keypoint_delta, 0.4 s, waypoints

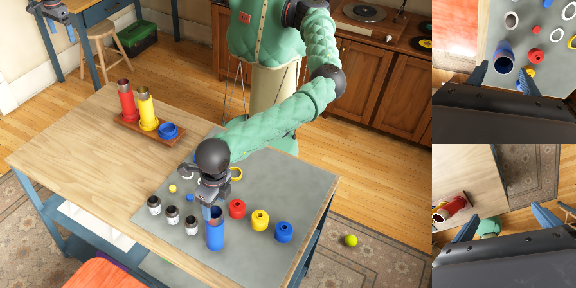R -623 752 1377, 0 100 0, -80 0 60, 110. L -14 874 623, 0 100 0, 53 0 85, 66. Base. Camera 1080, -1 71 71, 100 1 0

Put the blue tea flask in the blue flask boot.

R500500500500500499500500499 L500540499 B500500500
